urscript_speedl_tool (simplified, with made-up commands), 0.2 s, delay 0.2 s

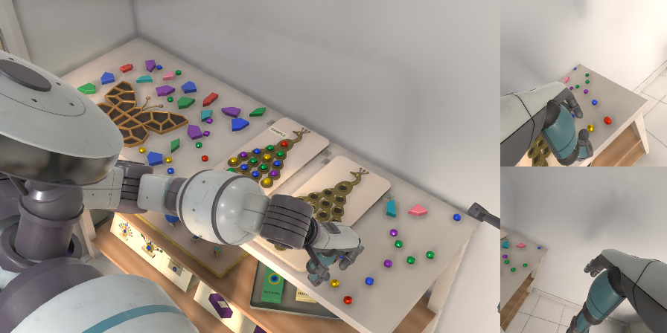R 451 820 581, 0 100 0, 77 0 63, 119, tips 21 -14 152, 30 130 154, 6 130 155. L 163 1041 761, 0 100 0, -81 0 -59, 15, tips 24 -33 133, 26 -83 135, 8 -55 93. Base. Camera 1083, -1 69 72, 100 1 0

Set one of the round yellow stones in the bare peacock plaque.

right: speedl(in_tool([0.000, 0.000, 0.000, 0.00, 0.00, 0.00]), a=5)
right: rq_move(0)
right: set_thumb([0.000, 0.000, 0.000])
right: set_index([0.000, 0.000, 0.000])
right: set_middle([0.000, 0.000, 0.000])
left: speedl(in_tool([0.001, -0.002, 0.012, 0.00, 0.00, 0.00]), a=5)
left: rq_move(223)
left: set_thumb([0.000, 0.000, 0.000])
left: set_index([0.000, 0.000, 0.000])
left: set_middle([0.000, 0.000, 0.000])
set_base([0.000, 0.000, 0.00])
